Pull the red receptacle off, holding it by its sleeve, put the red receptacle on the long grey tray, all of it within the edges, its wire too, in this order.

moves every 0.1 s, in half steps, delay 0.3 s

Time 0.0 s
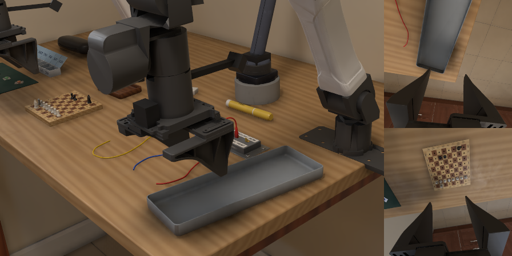C525 R404592535502600501562500422075 L496594419502600502563500422075

hold
L501500507
L504502518500500500492
L511502538
L517502561500500500492
L520502581
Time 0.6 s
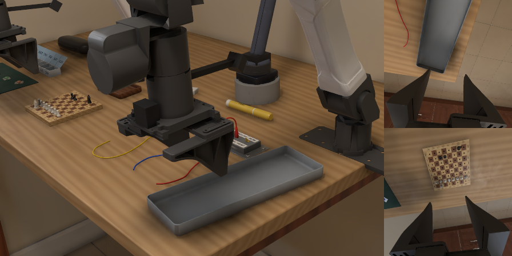C525 R404592535502600501562500422075 L496594420502600502562500422067

L522506594499500502492
L527508601
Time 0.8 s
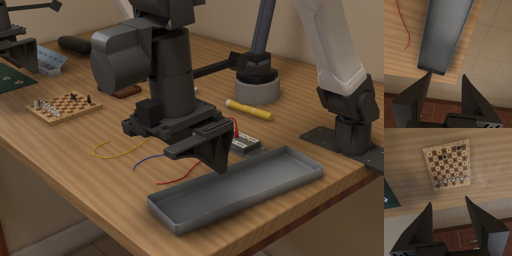C525 R404592535502600501562500422075 L498595424502600502563501422059

L530508608500500500492
L529508609
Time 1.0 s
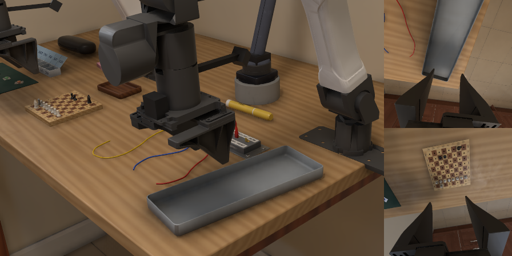C525 R404592535502600501562500422075 L500595432502600502562501422051

L529508607500500500492
L527508606
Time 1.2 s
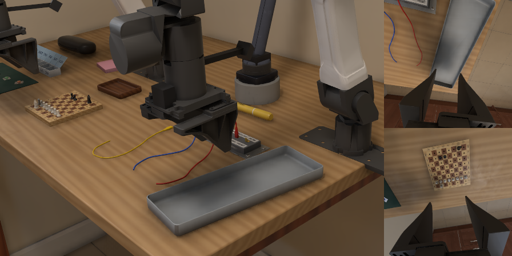C525 R404592535502600501562500422075 L502596442501600502562501422043

L525508605500500500493
L523506599
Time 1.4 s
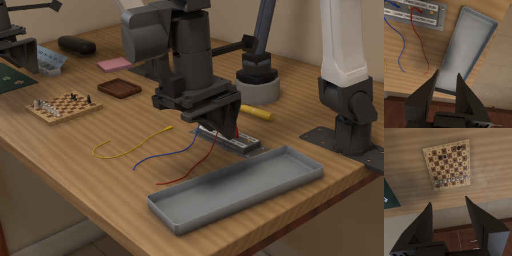C525 R404592535502600501562500422075 L505597453501600502562501422035

L524506590
L520506572
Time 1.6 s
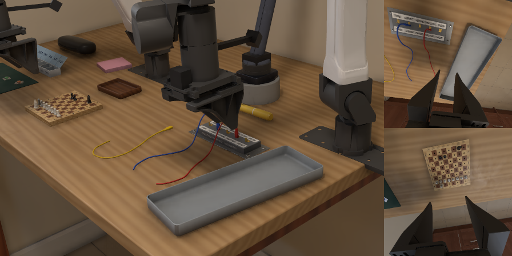C525 R404592535502600501562500422075 L507597463501600502562501422028

L514504549
L508502527
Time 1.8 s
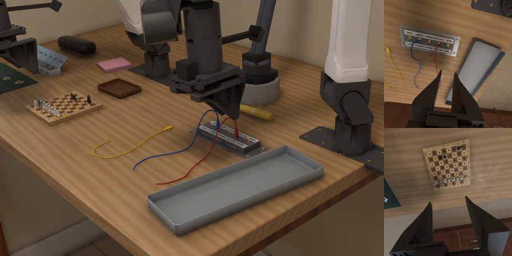C525 R404592535502600501562500422075 L509598473501600502562501421028

hold
hold
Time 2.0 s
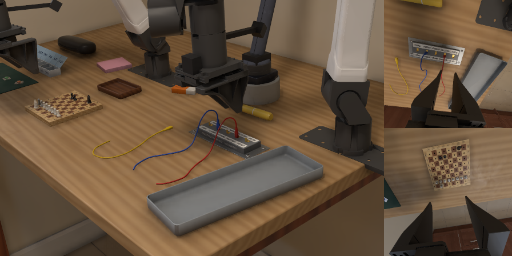C525 R404592535502600501562500422075 L511599479501600502562501421028

L501502503
L501510503
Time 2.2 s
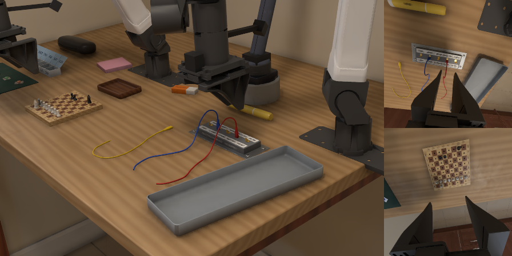C525 R404592535502600501562500422075 L512599482502600502562501421028

L501522503
L499536502500498500500
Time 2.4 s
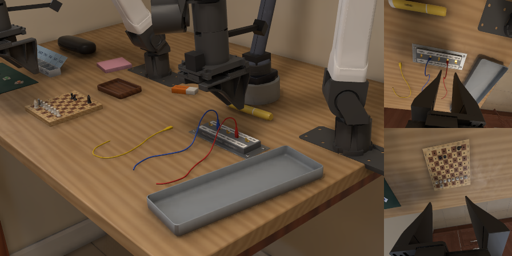C525 R404592535502600501562500422075 L512599482502600502562501421028

L498548504500496500500
L498550504
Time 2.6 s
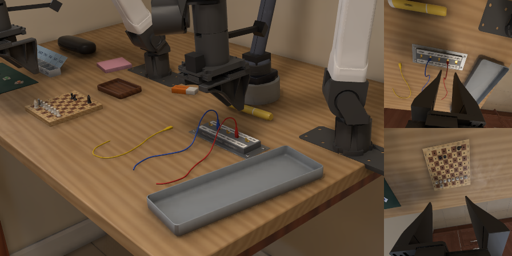C525 R404592535502600501562500422075 L512601482501600502562501421028

L501544503
L502534501
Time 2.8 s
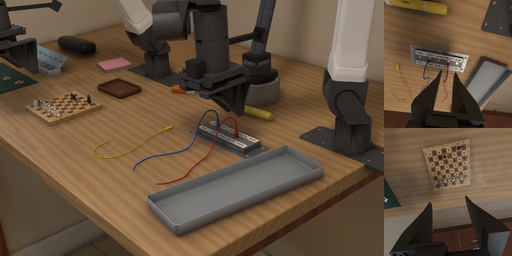C525 R404592535502600501562500422075 L511606482501600502563501422028

L504528500
L504518502
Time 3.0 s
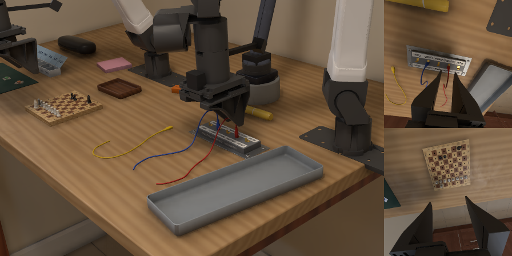C525 R404592535502600501562500422075 L511609482501600502563501423028

hold
L500504500
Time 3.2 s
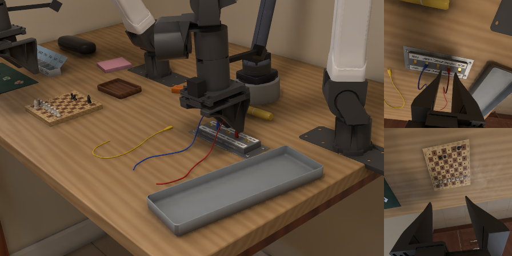C525 R404592535502600501562500422075 L511612482501600502563501423028

hold
L502502501501500498472
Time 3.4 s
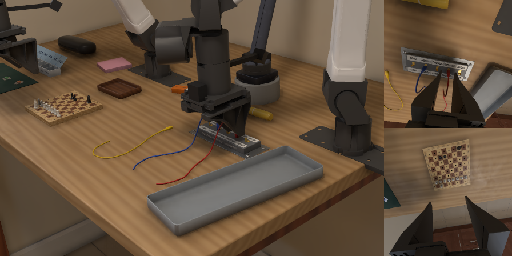C525 R404592535502600501562500422075 L511613482501600502563501423028

hold
L502502501
hold
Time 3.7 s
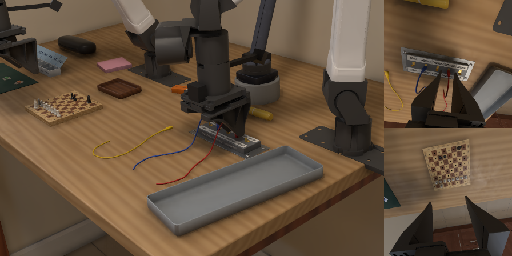C525 R404592535502600501562500422075 L511613482501600502564501423026

hold
L499494502
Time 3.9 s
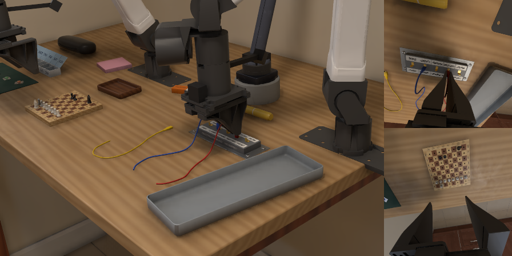C525 R404592535502600501562500422075 L512613482502600502563500423007

L499484502
L499474502
L498460504
L498448504
L498438504
L500440504
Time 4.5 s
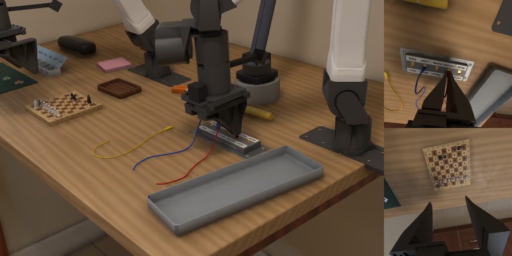C525 R404592535502600501562500422075 L512612482502600502563500423007

L506464501
L512484502
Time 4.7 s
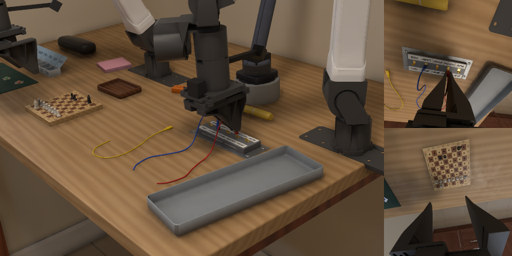C525 R404592535502600501562500422075 L510605482500600502563501423007

hold
hold
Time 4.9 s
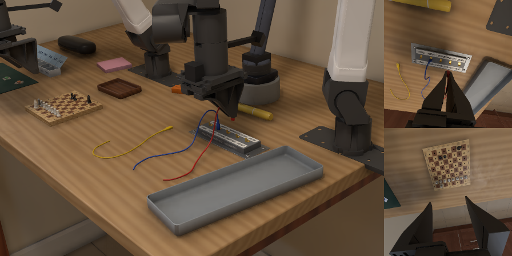C525 R404592535502600501562500422075 L511603482500600502564501423007

hold
L491486500500500504500
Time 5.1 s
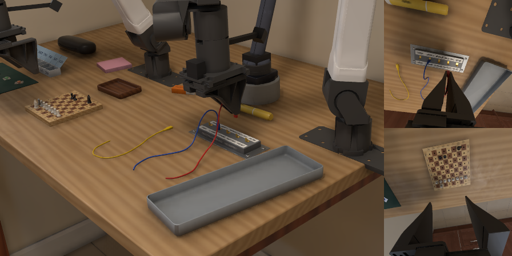C525 R404592535502600501562500422075 L512602482502600502563500423007

L484474496499500506500
L472452489497502510500
L462434482495502513500
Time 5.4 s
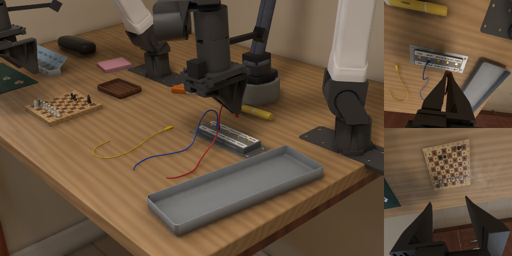C525 R404592535502600501562500422075 L512602482502600501563500423007

L453416470491502516500
L451406460490504518500
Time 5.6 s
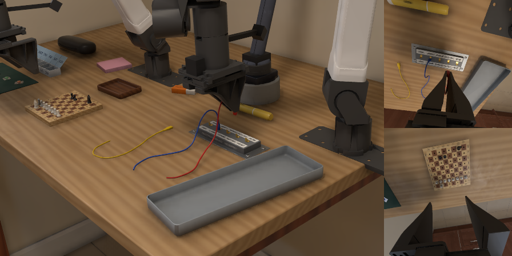C525 R404592535502600501562500422075 L510599481500600501563501423007

L451406444490504515500
L456412430490506515500
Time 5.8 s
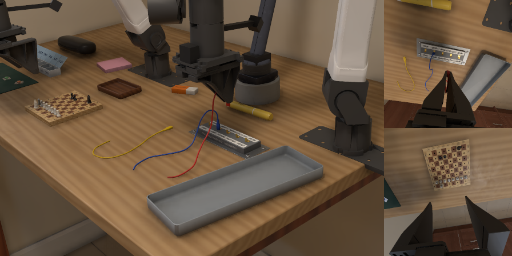C525 R404592535502600501562500422075 L506592479494600499563503422007

L464430416492508511500
L474446406493508508500
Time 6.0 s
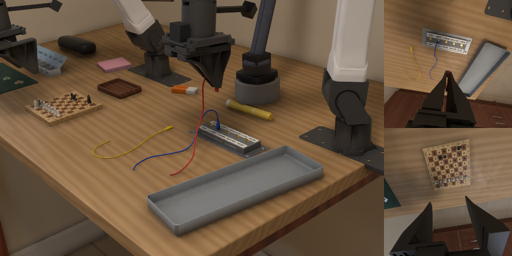C525 R404592535502600501562500422075 L499580474487599495561504421007

L487468398495508504500
L499486397497508501500
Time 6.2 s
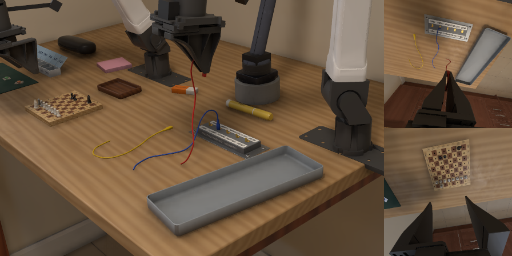C525 R404592535502600501562500422075 L495573466482598493559505419007

L509498407498508499500
L510502419498506499500
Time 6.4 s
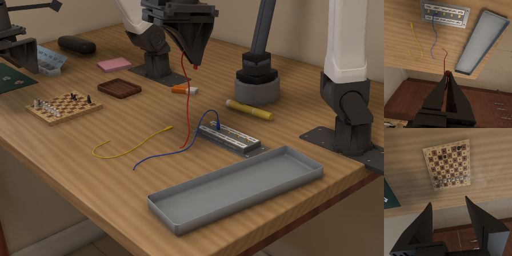C525 R404592535502600501562500422075 L494569456480598491557504418007

L517510443501506498500
L521520461501504498500
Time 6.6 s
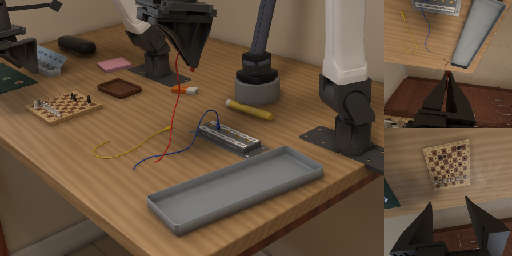C525 R404592535502600501562500422075 L494569449480598491555504417007

L528534486503504495500
L534548505504502493500
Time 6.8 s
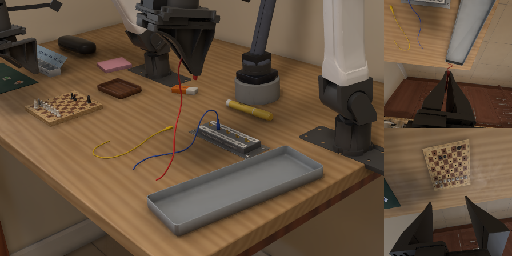C525 R404592535502600501562500422075 L495570442480598491554503416007

L543562521505502491500
L552572530505500491500
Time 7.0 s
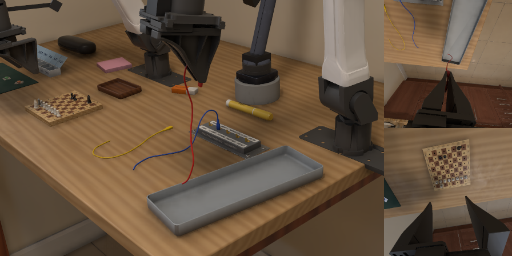C525 R404592535502600501562500422075 L498572438481598492552503415007

L559578534506500489500
L562584536507500488500
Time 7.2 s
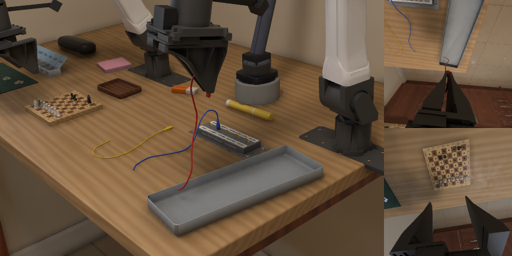C525 R404592535502600501562500422075 L502579440485599494551502414007

L563586539507500488500
L564586542507500488500
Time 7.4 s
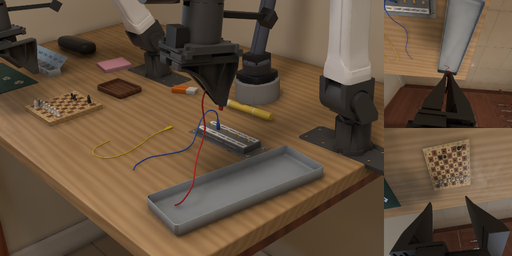C525 R404592535502600501562500422075 L508586443489599495552502414007

L561582538506500489500
L555578532505500491500
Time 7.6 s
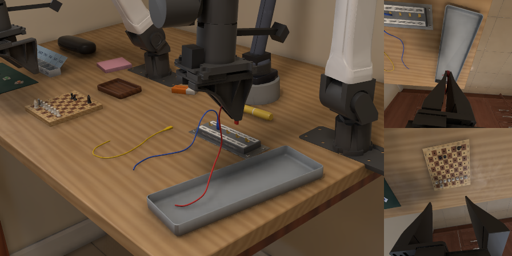C525 R404592535502600501562500422075 L512593446492600497552502414007

L544570524504500493500
L530558516504500493500
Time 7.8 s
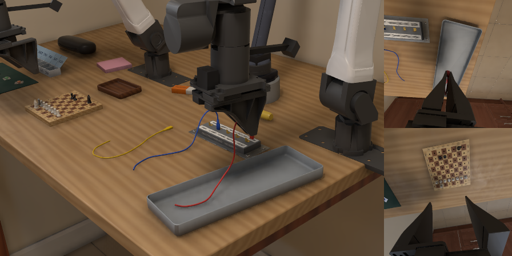C525 R404592535502600501562500422075 L518601450496600499552501414007

L515540510
L506526506
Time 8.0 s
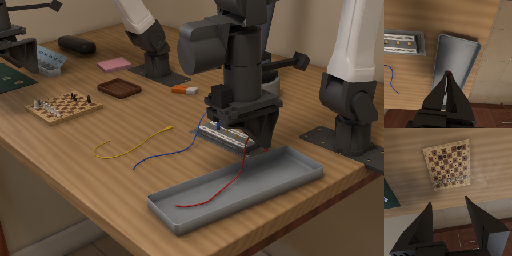C525 R404592535502600501562500422075 L524609453499600501552501414007

hold
hold
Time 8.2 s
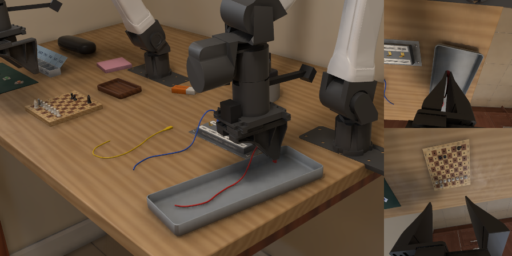C525 R404592535502600501562500422075 L526614454501600502552501415007

hold
L503504504501500498520
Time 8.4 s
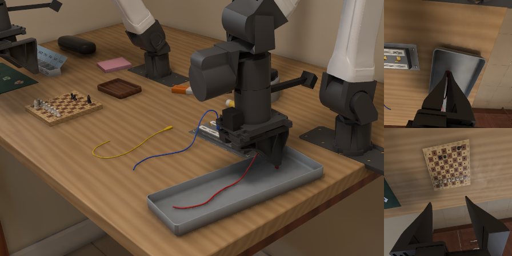C525 R404592535502600501562500422075 L526616454501600502552501415007

hold
hold
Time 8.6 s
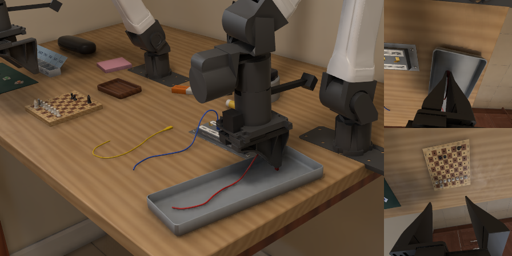C525 R404592535502600501562500422075 L526616454501600502552501415007

hold
L500494500500500500504
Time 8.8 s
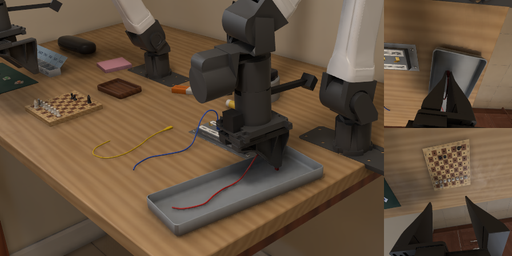C525 R404592535502600501562500422075 L526616454501600502552501415027

L500482500
L497454501500500500512
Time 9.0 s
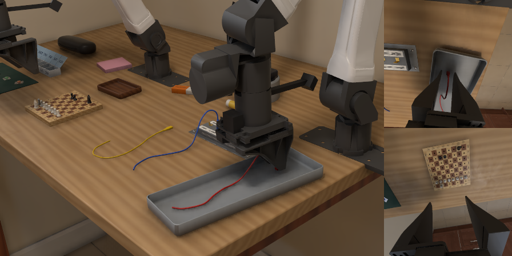C525 R404592535502600501562500422075 L526616454501600502552501415027

L496422500
L498400499499500502524
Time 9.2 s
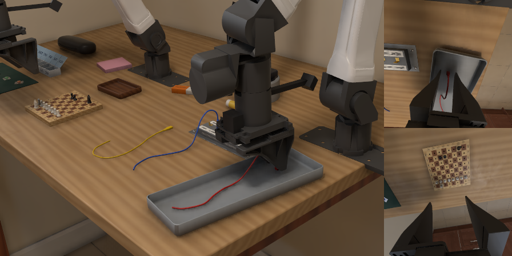C525 R404592535502600501562500422075 L527615454502600502552501415031

L502394501
L505410503500500500510
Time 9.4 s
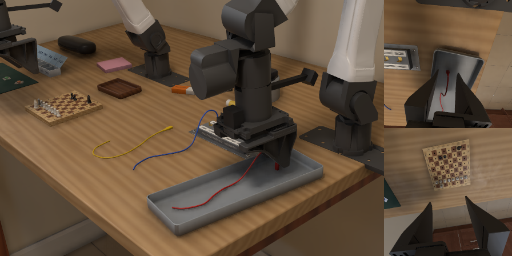C525 R404592535502600501562500422075 L527610454502600502552501415043

L504434502
L502462501
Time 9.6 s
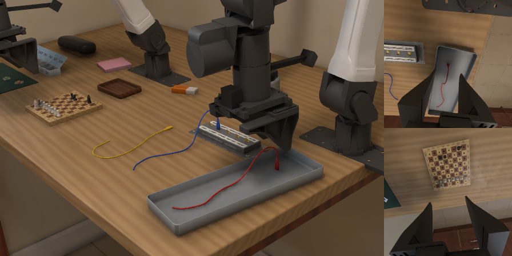C525 R404592535502600501562500422075 L526600454501600502552501415067

L500480500
L500492500
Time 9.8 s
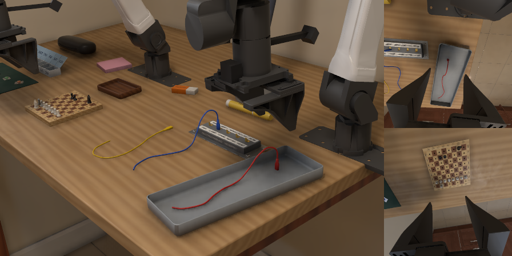C525 R404592535502600501562500422075 L527592454502600502552501415075

hold
hold
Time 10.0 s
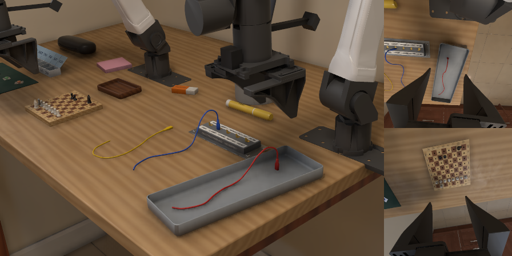C525 R404592535502600501562500422075 L527589454502600502552501415075

hold
hold
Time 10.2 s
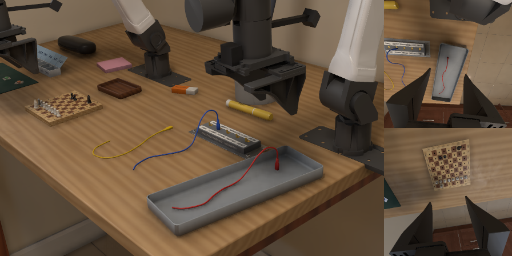C525 R404592535502600501562500422075 L527589454502600502552501415075

hold
hold
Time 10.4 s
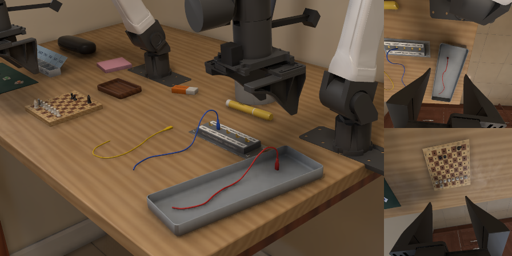C525 R404592535502600501562500422075 L527589454502600502552501415075

hold
hold
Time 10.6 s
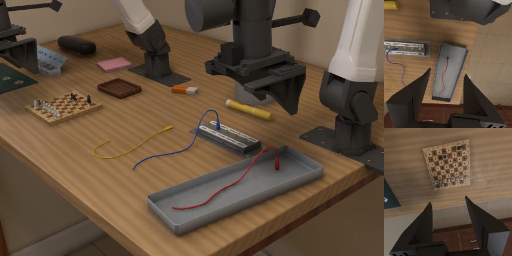C525 R404592535502600501562500422075 L527589454502600502552501415075

hold
hold
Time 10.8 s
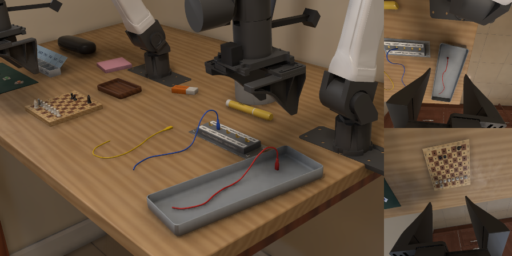C525 R404592535502600501562500422075 L527589454502600502552501415075

done
